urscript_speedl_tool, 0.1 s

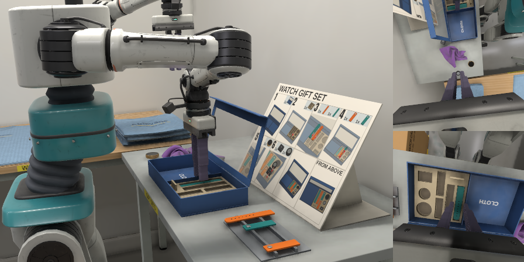R -5 399 1157, 0 100 0, -33 0 94, 31. L -76 133 1482, 0 100 0, -95 0 -32, 12. Base. Camera 447, -1 23 97, 100 4 0

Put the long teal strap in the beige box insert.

speedl(in_tool([0.000, 0.000, 0.000, 0.00, 0.00, 0.00]), a=5) # right
rq_move(184) # right
speedl(in_tool([0.000, 0.000, 0.000, 0.00, 0.00, 0.00]), a=5) # left
rq_move(232) # left
set_base([0.000, 0.000, 0.00])
